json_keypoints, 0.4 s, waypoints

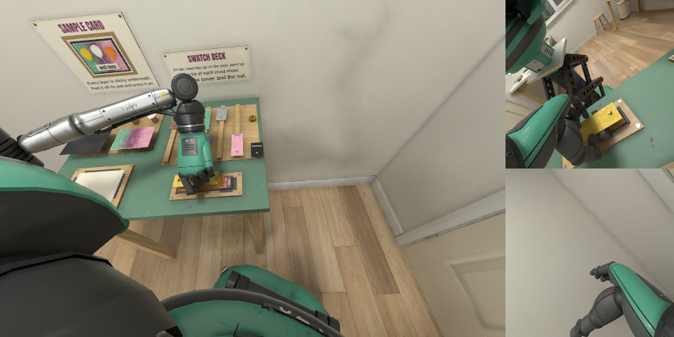R 502 -129 1256, 63 78 -4, 78 -62 11, 96, tips 15 -12 123, 21 106 124, 4 106 125, -13 107 122, -28 104 102. L 307 280 838, 0 2 -100, 90 43 1, 19, tips 17 -23 107, 17 -69 108, 6 -45 64, -10 -42 58, -22 -41 52. Base. Head 23 47. Camera 144 31 1244, 50 26 -82, 38 -92 -7
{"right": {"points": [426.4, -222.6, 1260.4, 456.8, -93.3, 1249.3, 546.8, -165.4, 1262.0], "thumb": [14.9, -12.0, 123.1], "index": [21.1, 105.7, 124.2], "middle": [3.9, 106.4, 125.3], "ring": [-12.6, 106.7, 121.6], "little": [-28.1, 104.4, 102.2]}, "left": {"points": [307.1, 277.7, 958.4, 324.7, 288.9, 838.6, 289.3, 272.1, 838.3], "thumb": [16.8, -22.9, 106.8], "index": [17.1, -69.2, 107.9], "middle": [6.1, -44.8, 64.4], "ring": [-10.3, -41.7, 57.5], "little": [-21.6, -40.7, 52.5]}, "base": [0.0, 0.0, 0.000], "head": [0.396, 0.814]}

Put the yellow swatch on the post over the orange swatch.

{"right": {"points": [426.4, -222.5, 1260.4, 456.8, -93.2, 1249.2, 546.8, -165.3, 1262.0], "index": [21.1, 105.6, 124.2]}, "left": {"points": [307.4, 277.8, 937.9, 318.0, 285.7, 818.1, 296.6, 275.5, 817.9], "thumb": [16.6, -26.2, 105.3], "index": [17.1, -66.2, 106.9], "middle": [6.1, -44.9, 64.4], "ring": [-10.5, -41.9, 57.3], "little": [-21.3, -40.7, 52.4]}, "base": [-0.1, -0.1, 0.000]}
